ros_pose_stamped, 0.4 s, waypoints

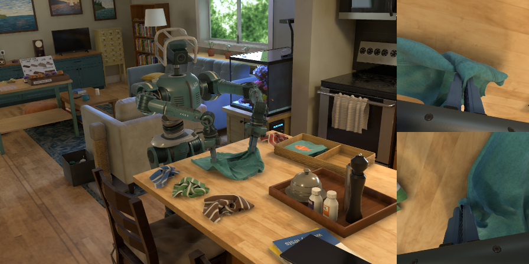R 553 -156 82, 7 9 -99, -64 77 3, 3. L 603 42 98, 0 -25 -97, 100 -1 0, 6. Base. Camera 1931 -1220 843, -77 55 -33, 59 80 -5
right_pose: {position: {x: 0.5527, y: -0.1562, z: 0.0824}, orientation: {x: -0.338, y: 0.940, z: 0.032, w: 0.046}}
right_gripper: {position: 0.0032}
left_pose: {position: {x: 0.6032, y: 0.0420, z: 0.0978}, orientation: {x: 0.705, y: 0.698, z: -0.089, w: 0.090}}
left_gripper: {position: 0.0061}
base: {forward: 0.0000, left: 0.0000, turn_left: 0.000}

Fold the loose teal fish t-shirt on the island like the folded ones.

right_pose: {position: {x: 0.5540, y: -0.1591, z: 0.0835}, orientation: {x: -0.214, y: 0.974, z: 0.064, w: 0.032}}
left_pose: {position: {x: 0.6022, y: 0.0753, z: 0.1030}, orientation: {x: 0.697, y: 0.697, z: -0.117, w: 0.118}}
left_gripper: {position: 0.0054}
base: {forward: 0.0001, left: -0.0001, turn_left: 0.000}
